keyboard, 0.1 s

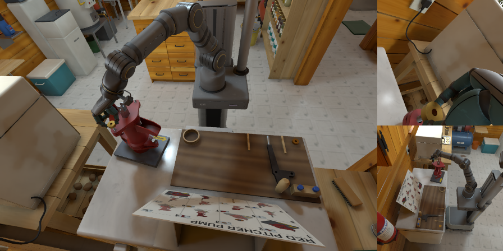R -308 449 392, 0 100 0, -95 0 -32, 12, tips 12 23 104, 13 56 105, 5 38 53. Base. Camera 722, -7 78 63, 100 9 0

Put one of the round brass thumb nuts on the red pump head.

> f2 x12
